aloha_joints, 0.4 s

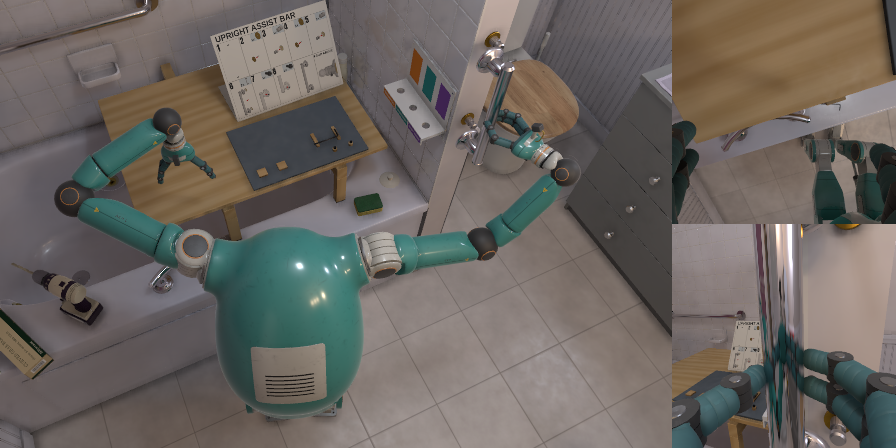R joints 37 72 78 77 -65 99 -124, 398 -574 1169, 77 64 1, 64 -77 1, 24, tips 0 -21 145, 12 21 146, -12 20 146. L joints 127 99 -69 123 -64 100 -34, 398 292 973, 0 0 -100, 1 -100 0, 126, tips 0 75 145, 12 -74 147, -12 -74 147. Torso joints 339. Base. Camera -623 -63 2329, 52 -5 -85, -6 -100 2
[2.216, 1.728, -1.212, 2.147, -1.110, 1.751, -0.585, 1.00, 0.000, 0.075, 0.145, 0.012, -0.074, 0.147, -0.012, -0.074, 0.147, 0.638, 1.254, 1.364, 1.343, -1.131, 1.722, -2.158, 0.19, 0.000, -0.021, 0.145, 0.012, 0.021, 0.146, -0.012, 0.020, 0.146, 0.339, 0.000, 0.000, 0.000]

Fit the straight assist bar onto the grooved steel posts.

[2.216, 1.731, -1.212, 2.149, -1.110, 1.750, -0.587, 1.00, 0.000, 0.075, 0.145, 0.012, -0.074, 0.147, -0.012, -0.074, 0.147, 0.701, 1.346, 1.274, 1.070, -1.121, 1.744, -2.337, 0.08, 0.000, 0.009, 0.130, 0.012, -0.004, 0.135, -0.012, -0.004, 0.136, 0.339, 0.000, 0.000, 0.000]
